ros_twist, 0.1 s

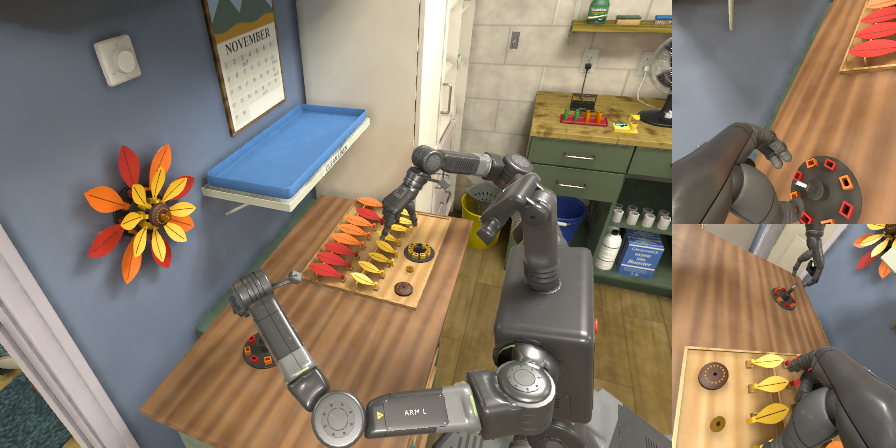R 460 -250 163, 0 0 -100, 58 82 0, 72, tips 15 -12 123, 15 106 124, 6 44 74, -10 40 66, -22 39 60. L 686 176 116, 0 0 -100, -79 61 0, 42, tips 15 -18 124, 24 -76 125, 7 -75 125, -10 -40 66, -21 -39 59. Base. Camera 145 752 920, 38 -73 -57, -90 -42 -6

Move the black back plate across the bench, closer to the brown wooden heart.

right_twist: {linear: {x: 0.000, y: 0.000, z: 0.000}, angular: {x: 0.00, y: 0.00, z: 0.00}}
right_gripper: {position: 0.072}
right_thumb: {thumb_x: 0.000, thumb_y: 0.000, thumb_z: 0.000}
right_index: {index_x: 0.000, index_y: 0.000, index_z: 0.000}
right_middle: {middle_x: 0.000, middle_y: 0.000, middle_z: 0.000}
right_ring: {ring_x: 0.000, ring_y: 0.000, ring_z: 0.000}
right_little: {little_x: 0.000, little_y: 0.000, little_z: 0.000}
left_twist: {linear: {x: -0.010, y: -0.002, z: -0.106}, angular: {x: 0.00, y: 0.00, z: 0.00}}
left_gripper: {position: 0.043}
left_thumb: {thumb_x: 0.000, thumb_y: 0.000, thumb_z: 0.000}
left_index: {index_x: 0.000, index_y: 0.000, index_z: 0.000}
left_middle: {middle_x: 0.000, middle_y: 0.000, middle_z: 0.000}
left_ring: {ring_x: 0.000, ring_y: 0.000, ring_z: 0.000}
left_little: {little_x: 0.000, little_y: 0.000, little_z: 0.000}
cmd_vel: {linear: {x: 0.000, y: 0.000}, angular: {z: 0.00}}
